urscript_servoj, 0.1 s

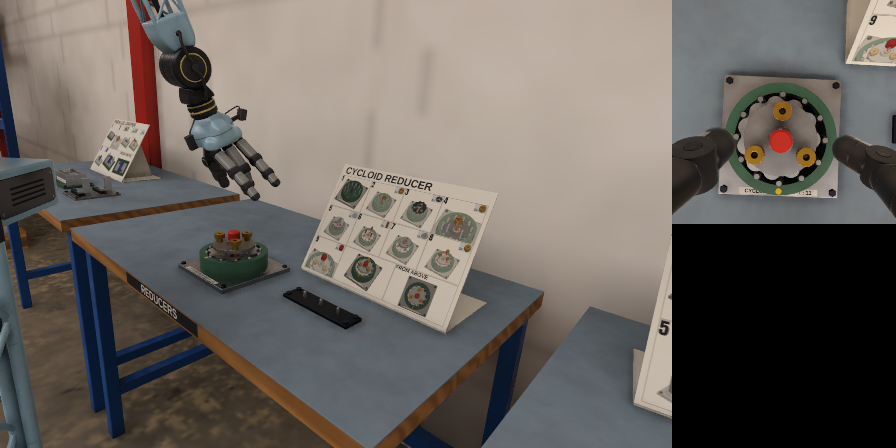R joints 47 17 0 139 6 1 84, 419 -387 224, 28 -30 -91, -73 -68 0, 70, tips 0 -47 174, 30 125 157, 0 46 177, -30 124 157. Torso joints 571. Camera -581 -553 432, 95 -8 -29, -7 -100 5
servoj([0.8269, 0.2884, 0.0023, 2.4207, 0.0991, 0.0156, 1.4661])
rq_move(138)
set_thumb([0.000, -0.047, 0.174])
set_index([0.030, 0.125, 0.157])
set_middle([0.000, 0.046, 0.177])
set_ring([-0.030, 0.124, 0.157])
set_torso([0.571])

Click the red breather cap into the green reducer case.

halt
